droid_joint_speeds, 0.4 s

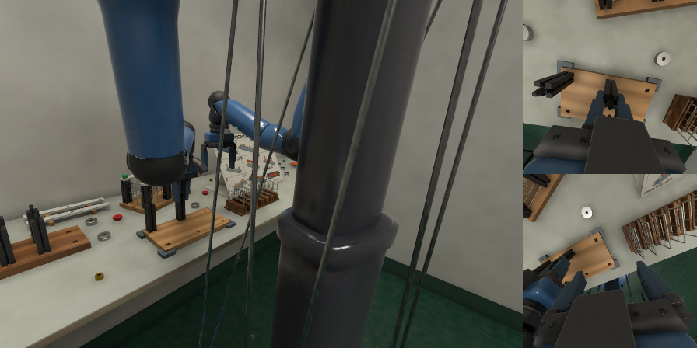R joints -20 9 104 0 -113 20, 455 -76 201, 0 0 -100, 0 -100 0, 94. L joints -24 4 93 -4 -92 39, 452 64 107, 11 3 -99, 26 -97 0, 23. Torso joints 820. Base. Camera -306 280 439, 77 -56 -30, -57 -82 7

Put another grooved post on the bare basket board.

[0.00, 0.00, 0.00, 0.00, 0.00, 0.00, 0.00, 0.00, 0.00, -0.03, 0.00, 0.02, 0.00, 0.53, 0.000, 0.000, 0.000, 0.000]
